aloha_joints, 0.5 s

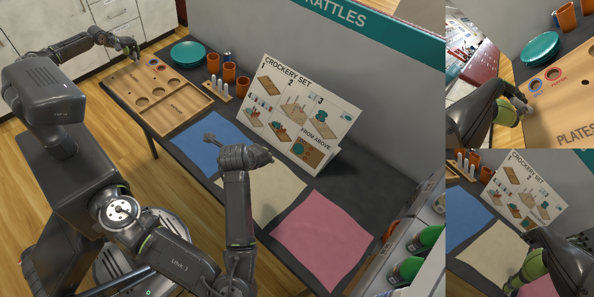R joints 82 74 -56 125 -100 85 -140, 419 -284 1001, -1 0 -100, 99 16 -1, 96, tips 15 -12 123, 21 106 124, 4 106 125, -13 107 122, -28 104 102. L joints 17 86 -18 82 84 -44 2, 485 595 870, 13 3 -99, -98 -14 -13, 4, tips 20 -39 123, 27 -58 126, 4 -57 125, -10 -44 55, -22 -42 50. Torso joints 324. Base. Camera 68 -571 1753, 37 44 -82, 76 -65 0
[0.295, 1.497, -0.311, 1.431, 1.466, -0.768, 0.035, 0.04, 0.020, -0.039, 0.123, 0.027, -0.058, 0.126, 0.004, -0.057, 0.125, -0.010, -0.044, 0.055, -0.022, -0.042, 0.050, 1.431, 1.289, -0.971, 2.177, -1.745, 1.489, -2.449, 1.00, 0.015, -0.012, 0.123, 0.021, 0.106, 0.124, 0.004, 0.106, 0.125, -0.013, 0.107, 0.122, -0.028, 0.104, 0.102, 0.324, 0.000, 0.000, 0.000]

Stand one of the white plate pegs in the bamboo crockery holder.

[0.293, 1.496, -0.313, 1.431, 1.466, -0.768, 0.035, 0.32, 0.017, -0.020, 0.124, 0.026, -0.076, 0.125, 0.004, -0.073, 0.125, -0.010, -0.042, 0.058, -0.021, -0.040, 0.053, 1.431, 1.289, -0.971, 2.177, -1.745, 1.489, -2.450, 1.00, 0.015, -0.012, 0.123, 0.021, 0.106, 0.124, 0.004, 0.106, 0.125, -0.013, 0.107, 0.122, -0.028, 0.104, 0.102, 0.324, 0.000, 0.000, 0.000]
